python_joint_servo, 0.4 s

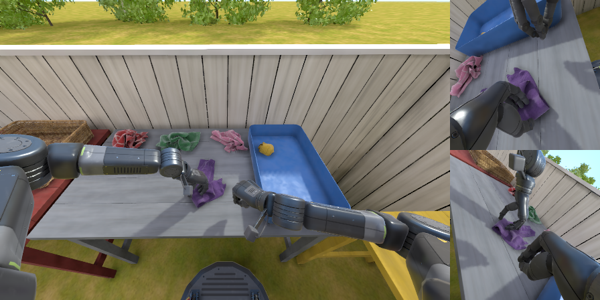R joints 45 47 -75 135 16 -60 50, 351 -47 861, 19 16 -97, 75 62 24, 0, tips 14 40 123, 22 49 125, 5 49 124, -13 51 122, -28 53 109. L joints 90 40 -115 108 74 -46 16, 406 121 813, -15 24 -96, -51 81 28, 32, tips 15 -23 124, 21 -70 125, 4 -70 125, -13 -70 121, -28 -73 109. Torso joints 294. Base. Head 0 43. Camera 94 0 1387, 70 0 -71, 0 -100 0
right.servo_j([0.783, 0.820, -1.307, 2.363, 0.280, -1.047, 0.877])
right.gripper.move(0.000)
right.move_thumb(0.014, 0.040, 0.123)
right.move_index(0.022, 0.049, 0.125)
right.move_middle(0.005, 0.049, 0.124)
right.move_ring(-0.013, 0.051, 0.122)
right.move_little(-0.028, 0.053, 0.109)
left.servo_j([1.579, 0.701, -2.005, 1.889, 1.287, -0.796, 0.281])
left.gripper.move(0.032)
left.move_thumb(0.015, -0.023, 0.124)
left.move_index(0.021, -0.070, 0.125)
left.move_middle(0.004, -0.070, 0.125)
left.move_ring(-0.013, -0.070, 0.121)
left.move_little(-0.028, -0.073, 0.109)
torso.move(0.294)
base.move(0.000, 0.000, 0.000)
head.move(0.000, 0.750)

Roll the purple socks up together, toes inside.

right.servo_j([0.783, 0.821, -1.307, 2.363, 0.281, -1.046, 0.877])
right.move_thumb(0.014, 0.043, 0.122)
right.move_index(0.022, 0.050, 0.125)
right.move_ring(-0.013, 0.050, 0.122)
right.move_little(-0.028, 0.054, 0.109)
left.servo_j([1.547, 0.602, -1.969, 1.798, 1.285, -0.779, 0.300])
left.move_little(-0.027, -0.073, 0.109)
